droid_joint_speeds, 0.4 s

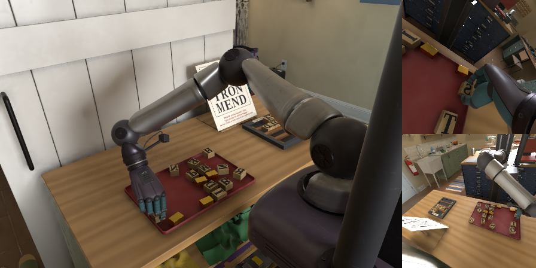R joints 9 79 60 79 -37 82 -124, 431 219 28, 0 -1 -100, -100 7 0, 20, tips 15 22 125, 15 71 126, 7 44 74, -10 40 66, -21 39 60. Torso joints 748. Base. Camera -162 501 636, 70 -52 -49, -62 -79 -3

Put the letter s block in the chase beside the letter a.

[0.01, -0.04, 0.02, 0.02, 0.02, 0.02, 0.01, 0.97, 0.001, 0.029, -0.009, 0.004, -0.024, -0.007, 0.000, 0.000, -0.010, 0.000, 0.000, -0.011, 0.002, 0.000, -0.010, 0.000, 0.000, 0.000, 0.000]
